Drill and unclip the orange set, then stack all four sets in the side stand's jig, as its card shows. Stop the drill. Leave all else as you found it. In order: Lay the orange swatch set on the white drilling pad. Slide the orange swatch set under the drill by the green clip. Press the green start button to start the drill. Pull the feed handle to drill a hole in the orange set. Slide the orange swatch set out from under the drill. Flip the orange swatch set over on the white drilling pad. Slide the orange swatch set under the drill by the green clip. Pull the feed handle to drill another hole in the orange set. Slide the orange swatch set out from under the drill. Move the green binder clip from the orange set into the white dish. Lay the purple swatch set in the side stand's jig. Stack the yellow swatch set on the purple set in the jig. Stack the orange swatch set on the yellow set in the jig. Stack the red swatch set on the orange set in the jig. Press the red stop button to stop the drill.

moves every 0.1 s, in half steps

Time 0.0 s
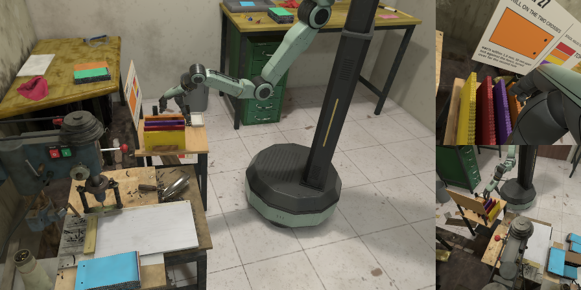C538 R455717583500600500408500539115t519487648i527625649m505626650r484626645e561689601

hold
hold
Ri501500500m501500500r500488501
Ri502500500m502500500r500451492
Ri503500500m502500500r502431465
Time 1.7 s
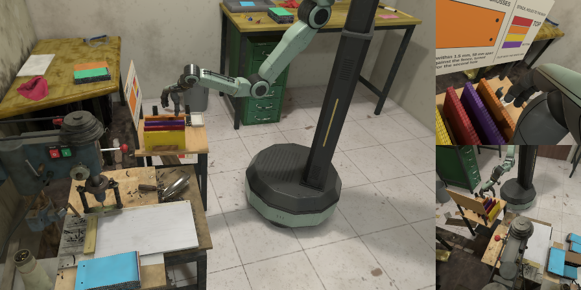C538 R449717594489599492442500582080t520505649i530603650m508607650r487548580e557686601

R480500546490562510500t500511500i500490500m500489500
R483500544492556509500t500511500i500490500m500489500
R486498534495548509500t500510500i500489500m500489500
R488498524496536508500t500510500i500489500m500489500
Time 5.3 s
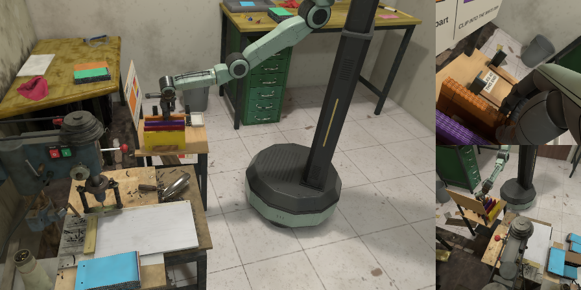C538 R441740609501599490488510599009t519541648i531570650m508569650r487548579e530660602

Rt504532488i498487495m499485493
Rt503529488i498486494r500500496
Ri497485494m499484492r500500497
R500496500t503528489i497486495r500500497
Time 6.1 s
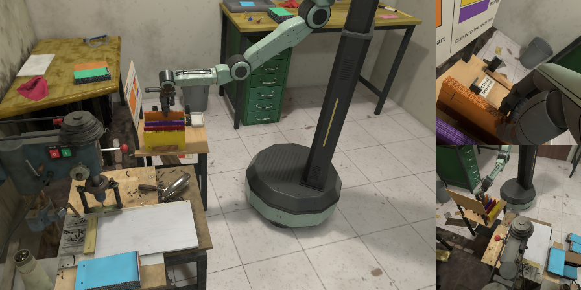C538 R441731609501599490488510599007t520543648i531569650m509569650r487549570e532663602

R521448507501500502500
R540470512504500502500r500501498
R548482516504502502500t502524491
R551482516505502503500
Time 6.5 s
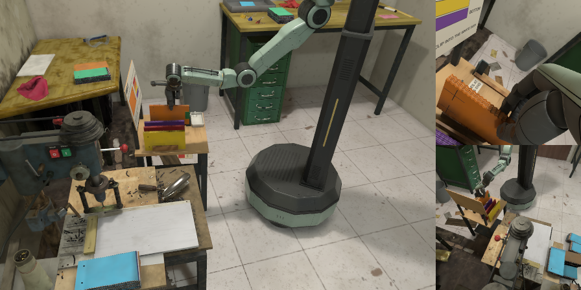C538 R449724612498600492488508599007t520543648i530570650m507569650r487550568e540673603

R559488520505500503500r499502499
R566492519504500505500
R569494520503500508500
R576494519503500508500
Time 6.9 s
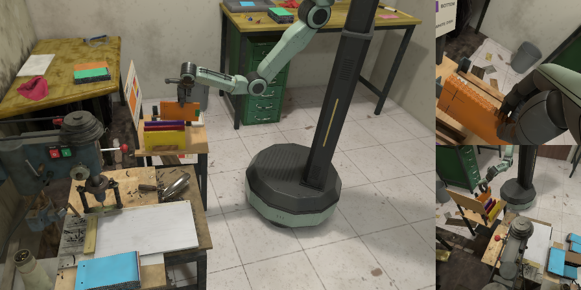C538 R462722615494600495488504599007t520543648i530570650m507569650r486552567e555685606

R583496522503500510500
R588496522503498510500
R597496523501498512500
R602494524503498513500
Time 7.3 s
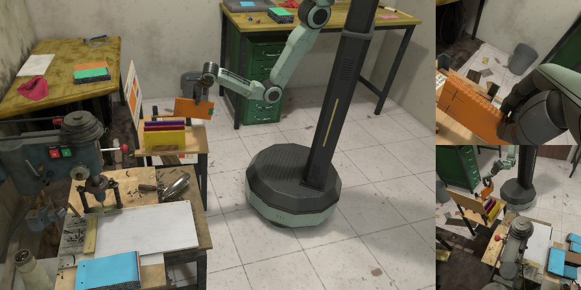C538 R484720621483599497486501599007t520543648i530570650m507569650r486552567e576697610

R608494525501498512500
R611492528500500510500
R604492526501502507500
R589492519500502503500t501523491
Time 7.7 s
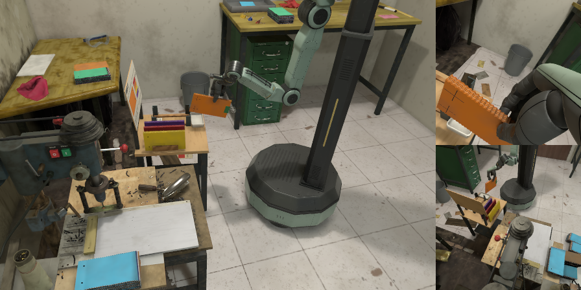C538 R508718626476597497486500599007t520543648i530570650m507569650r486552567e601704615

R564494514500504500500
R542496508499504498500
R520498502
R504500502
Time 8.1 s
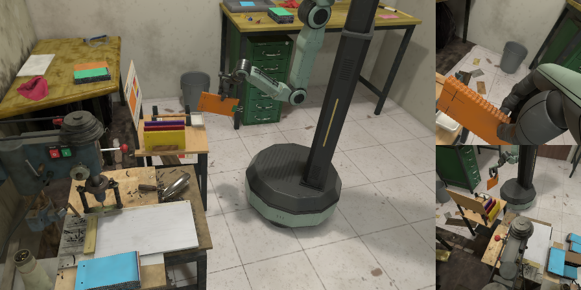C538 R516717627476597497488500599007t519543648i530570650m507569650r486552567e610705617

hold
R500500500
hold
B500500503
B500500507
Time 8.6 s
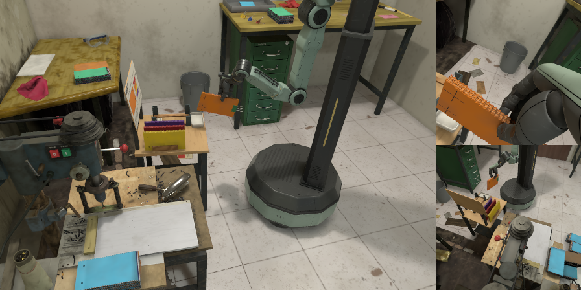C538 R516717627476597497488500599007t519543648i530570650m507569650r486552567e610705617

B500500512
B500500517
B500500522
B500500527
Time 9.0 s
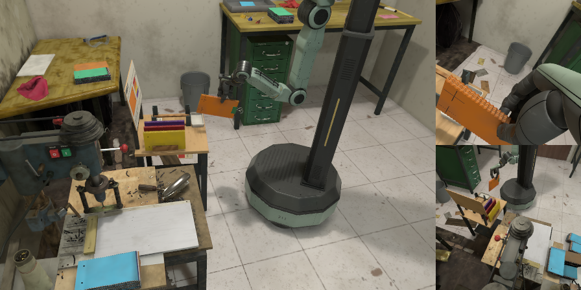C538 R515717621476597496483500599007t519543648i530570650m507569650r486552567e609705616

R499500498 B500500532
B500500536
B500500539
R502498499 B500500543
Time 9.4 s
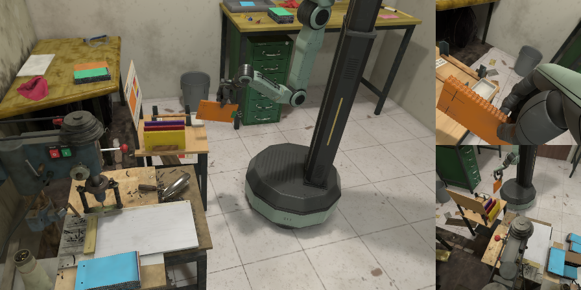C538 R514717608477597493472500596007t519543648i530570650m507569650r486552567e609705614

B500500548
B500500551
B500500554
B500500557
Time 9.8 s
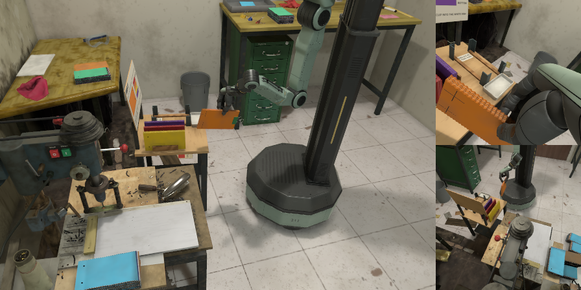C538 R516717590478597490458500591007t519543648i530570650m507569650r486552567e609705610

B500500560
B500500562
B500500564
B500500566
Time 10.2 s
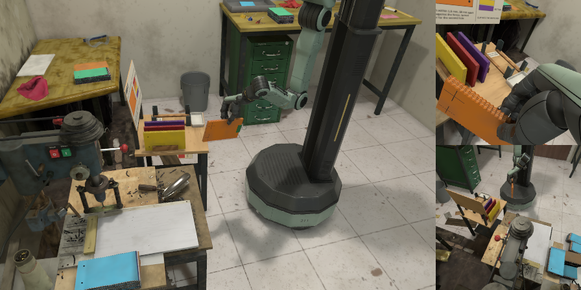C538 R522717568481597486441500581007t519543648i530570650m507569650r486552567e609705606

B500500567
B500500568
B500500569
Rt501522492 B500500570
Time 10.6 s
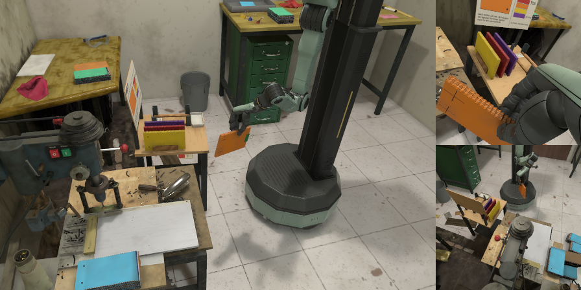C538 R534717546484597482425500567007t519543648i530570650m507569650r486552567e611705601

B500500569
B500500569
B500500568
B500500567
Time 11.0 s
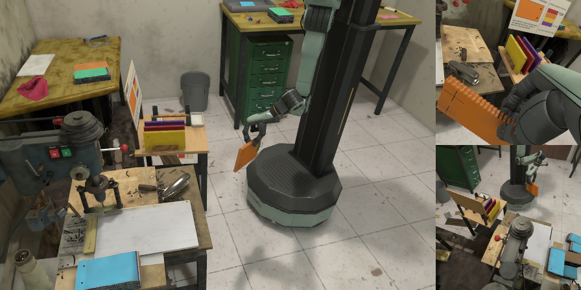C538 R550717526488597479413500549008t519543648i530569650m507569650r486552567e613705597

B500500566
B500500563
B500500561
B500500559
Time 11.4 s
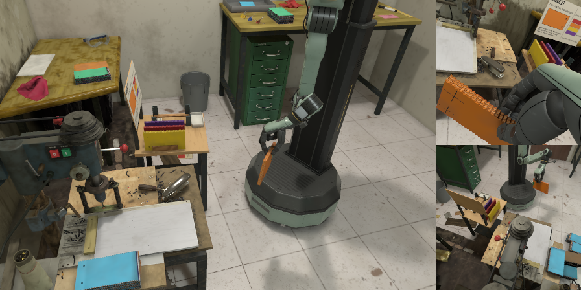C538 R568717512493597477405500531008t519543648i530569650m507569650r486552567e616705593

B500500556
B500500553
B500500550
B500500547
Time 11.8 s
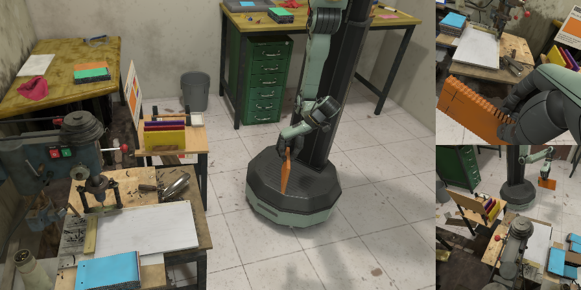C538 R586717503497597476401500515008t519543648i530569650m507569650r486552567e619705591

B500500543
B500500538
B500500534
B500500530
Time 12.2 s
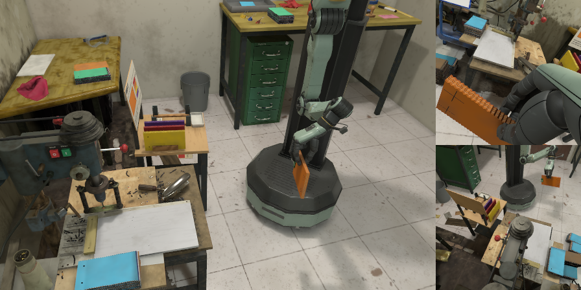C538 R599717498500597476400500502008t519543648i530569650m507569650r486552567e622705590

B500500525
B500500520
B500500516
R497500500 B500500511
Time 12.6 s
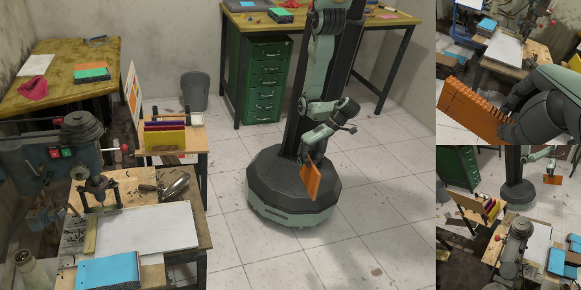C538 R607717496501597476400500496008t519543648i530569650m507569650r486552567e623705589

B500500506
hold
hold
hold
B502500500
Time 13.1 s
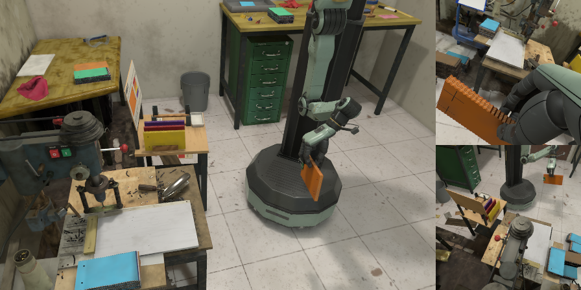C538 R608717496502597476400500494007t519543648i530569650m507569650r486552567e623705589

B509500499
B519500498
Rt500522492m500485493 B529500497
B537500496
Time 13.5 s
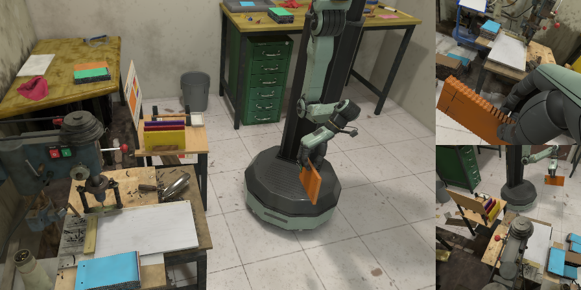C538 R604717489501597476400500495007t519543648i530569650m508569650r486552567e620705582

B545500495
B551500494
B555500494
B557500494
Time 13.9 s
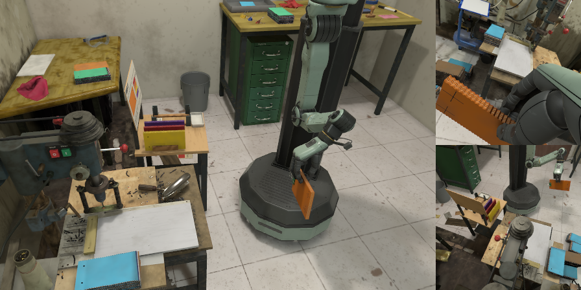C538 R592717470501597476400500496007t519542648i530569649m509569650r486552567e609705563

B558500494
B556500494
B553500494
B547500495
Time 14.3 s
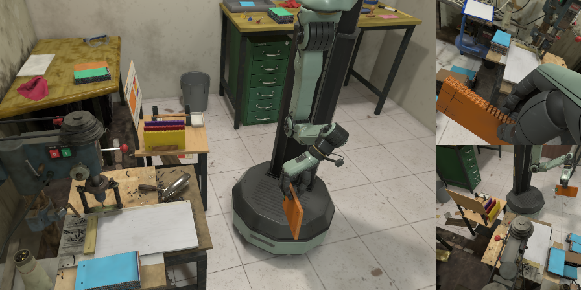C538 R578718448501597476400500498007t519542648i530569649m509569650r486552567e597705541

B540500496
B531500496
B522500497
B512500499
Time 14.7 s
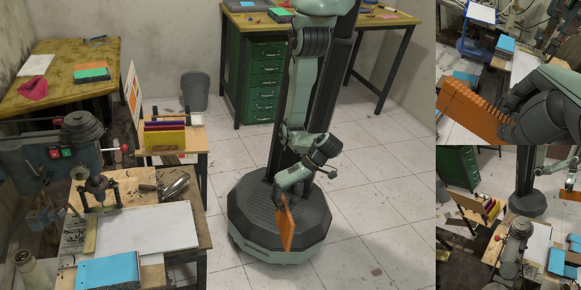C538 R569718436501597476400501499007t519542648i530569649m509569650r486552567e590705528

Ri499489496m498485492
B501500501
B502500501
B503500501
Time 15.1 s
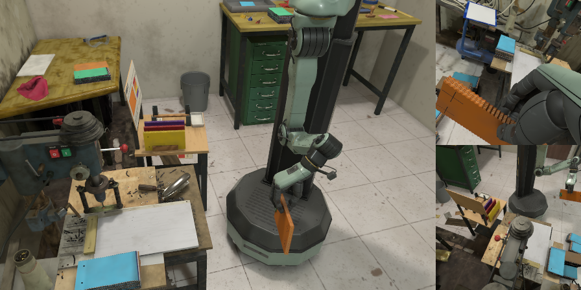C538 R569717435500597476400500499007t519542648i531569649m508569650r486552567e589705527

B504500500
B505500500
B505500499
B506500499
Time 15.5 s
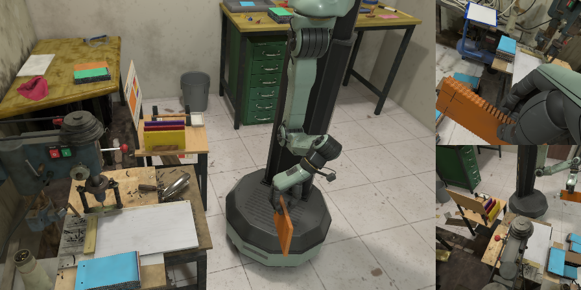C538 R568717433500597476400500499007t519542648i531569649m508569650r486552567e588705525

B508500499
B508500499
B508500499
B509500499
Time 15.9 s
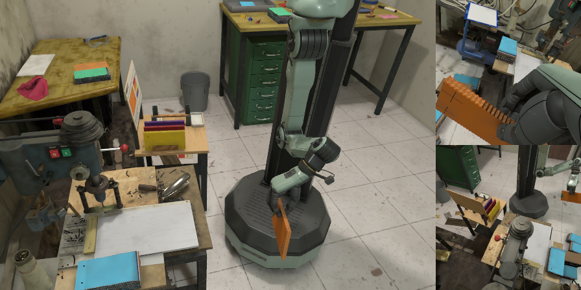C538 R566717430500597476400500500007t519542648i531569649m508569650r486552567e586705522

B510500499
B510500499
B510500499
B511500499
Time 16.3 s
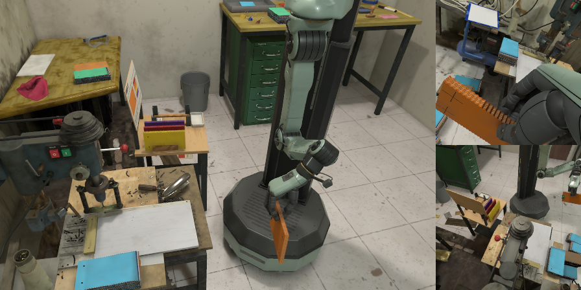C538 R563718427500597476400500500007t519542648i531569649m508569650r486552567e584705519

B511500499
Rt501522492 B510500499
B510500499
B510500499
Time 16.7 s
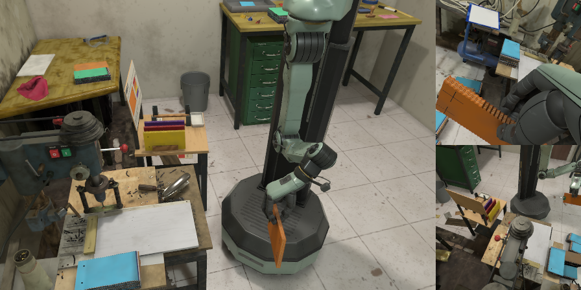C538 R560717422500597476400500500007t519542648i531569649m508569650r486552567e581705515

B510500499
B509500499
B509500499
B508500499
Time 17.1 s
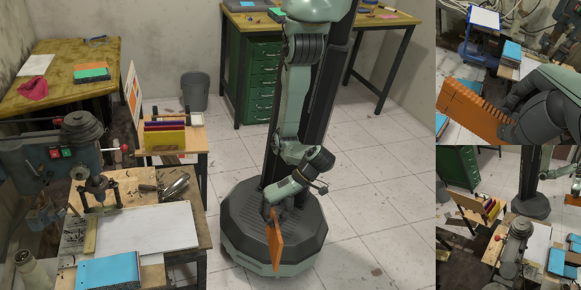C538 R558717419500597476400500501007t519542648i531569649m508569650r486552567e579705511

B507500499
B507500500
B506500500
B505500500
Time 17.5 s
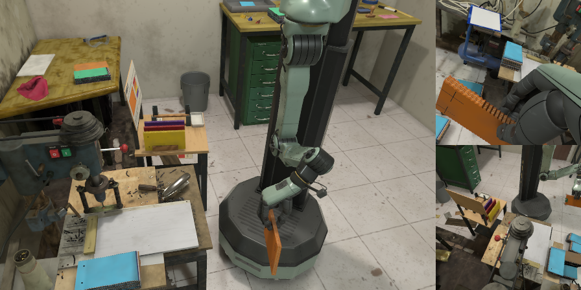C538 R556717416500597476400500501007t519542648i531569649m508569650r486552567e578705508

B504500499
B503500500
hold
B501500500
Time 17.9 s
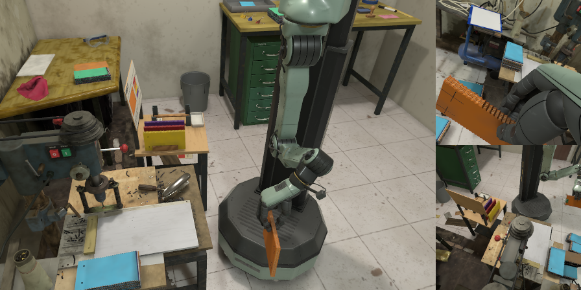C538 R555718415500597476400500501008t519542648i531569649m508569650r486552567e577705507

hold
Rt502522492m498484491
B501500500
B503500500
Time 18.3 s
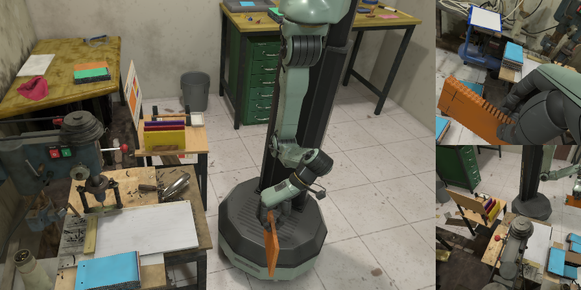C538 R555717415500597476400500501007t519542648i531569650m507568649r486552567e577705507

B503500500
B503500499
B504500499
B504500500
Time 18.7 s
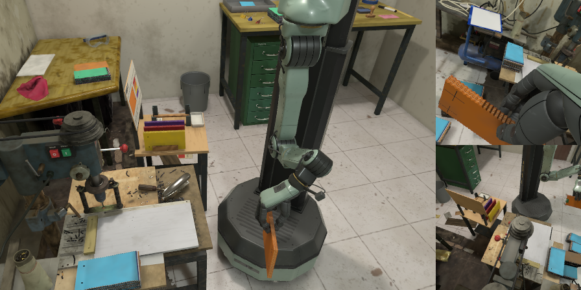C538 R554717413500597476400500501007t519542648i531569650m506568649r486552567e576705506

B504500500
B505500499
B505500499
B505500500
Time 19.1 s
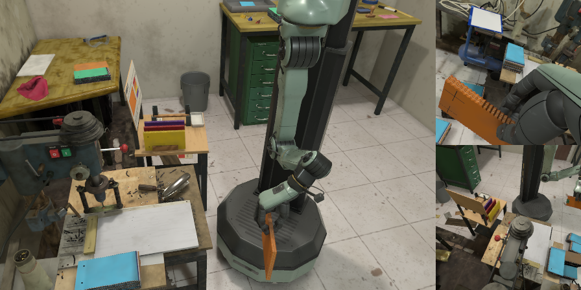C538 R553717412500597476400500501007t519542648i531569650m506568649r486552567e575705504

B505500500
Rt501522492m501486492 B505500499
B505500499
B505500500
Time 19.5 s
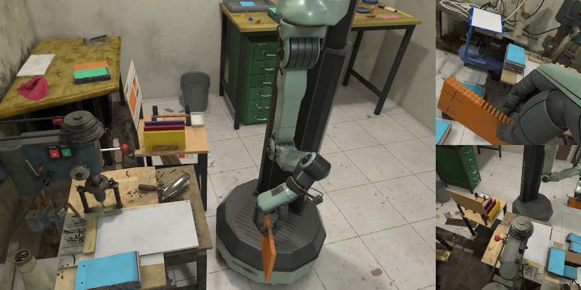C538 R552717410500597476400500501008t519542648i531569649m508568649r486552567e574705502

B504500500
B504500500
B503500499
B503500499
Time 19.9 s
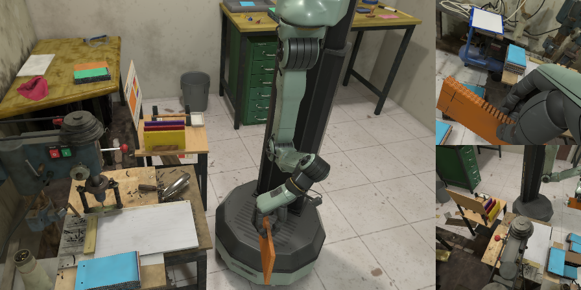C538 R551717408500597476400500501008t520542648i531569649m509568649r486552567e573705500

hold
hold
B501500500
B501500499
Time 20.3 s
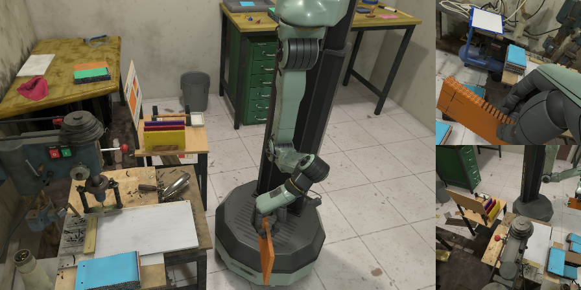C538 R550717408500597476400500502008t520542648i531569649m509568649r486552567e573705500

B500500495
B499500489
B500500482
B500500476
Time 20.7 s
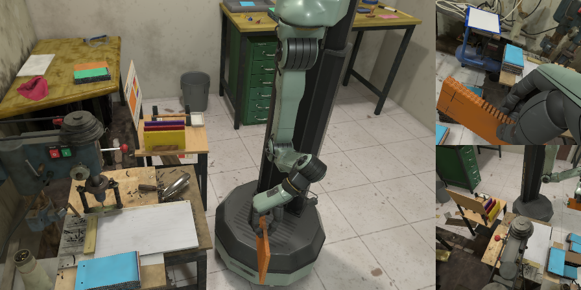C538 R547717409499597476400500505008t520542648i531569649m509568649r486552567e572705500

R497500500 B500500471
B500500466
B500500461
B500500457
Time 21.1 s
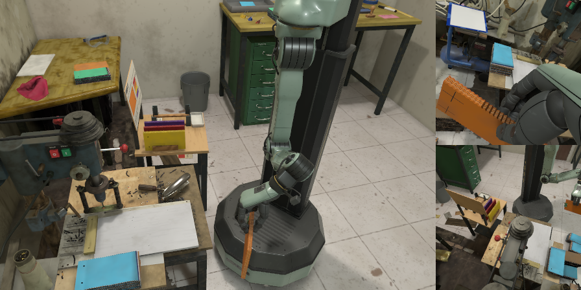C538 R535717413497597476401500515008t520542648i531569649m509568649r486552567e570705502

B500500453
B500500449
B500500445
B500500441
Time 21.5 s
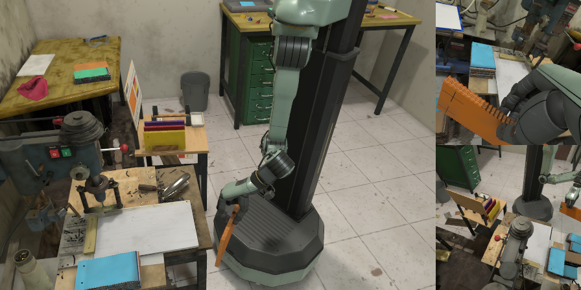C538 R519717422493597477405500530008t520542648i531569649m509568649r486552567e567705504

B500500438
B500500436
B500500435
B500500434
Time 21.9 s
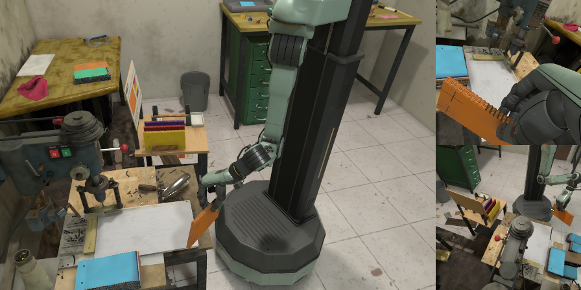C538 R501717436489597479413500548008t520542648i531569649m509568649r486552567e564705507

B500500433
B500500431
B500500431
B500500432
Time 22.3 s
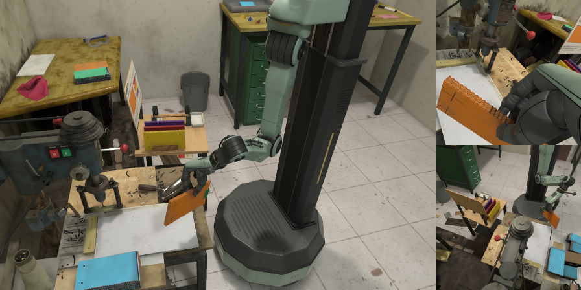C538 R485717456484597482425500566008t520542648i531569649m509568649r486552567e562705511

B500500433
B500500435
B500500437
Rt502522492m498485492 B500500439
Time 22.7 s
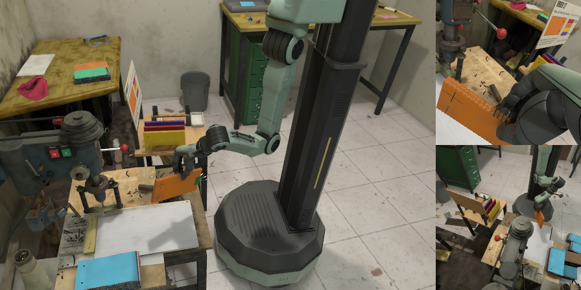C538 R474717477481597485440500580008t520542648i531569649m509568649r486552567e560705516

B500500442
B501500445
B501500449
B500500453
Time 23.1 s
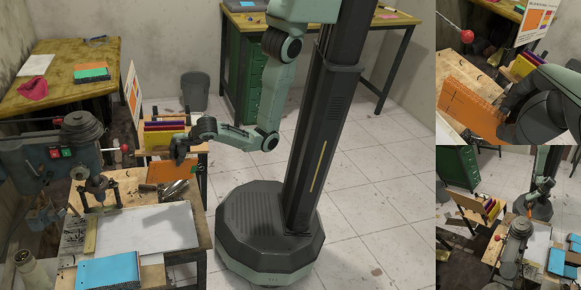C538 R467717496479597489454500589008t520542648i531569649m509568649r486552567e559705520

B499500457
B500500462
B500500467
B500500472
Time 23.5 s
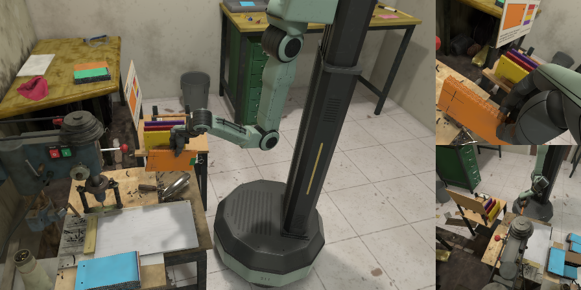C538 R465717510478597491465500594008t520542648i531569650m509568649r486552567e559705523

B500500477
B500500483
R500498497 B500500489
B500500495
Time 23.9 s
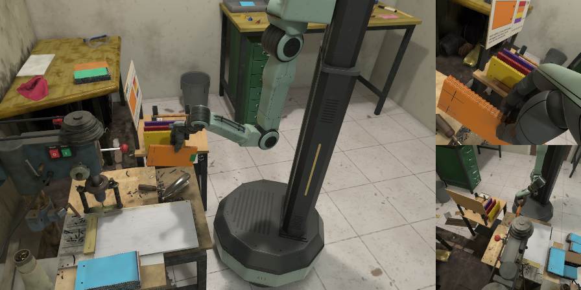C538 R465717517477597493471500596008t520542648i531569650m509568649r486552567e560705524

R500500500
hold
hold
R502500499502498499500
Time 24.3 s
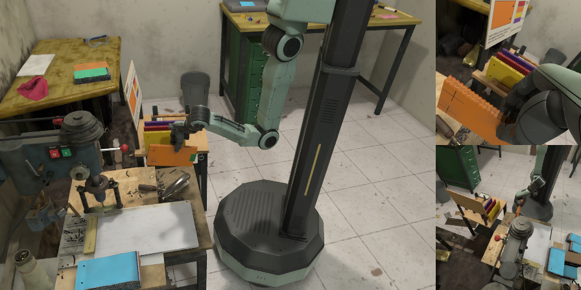C538 R465718517477597493471500596008t520542648i531569650m509568649r486552567e560705524

R502502493506486495500t502526490i497487495m498484492
R506504488514472489500t502527490i497486495
R510506480523456484500m498483491
R512508473528446481500
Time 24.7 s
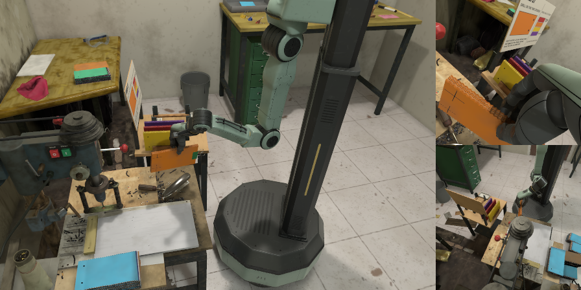C538 R467719513488599502446492584007t520542649i530569650m506568649r486552567e561705524

R514508469530440477500
R515510468533438477500i498486494m501485492
R517512469534436476500
R518512468534436476500
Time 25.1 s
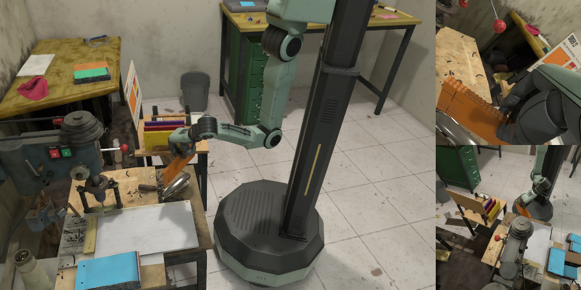C538 R471721507501597525412489546007t520542649i531568649m508568649r486552567e563705526

R519512465533438477500
R520512467533438477500
R520512467534438476500
R521514468534438476500
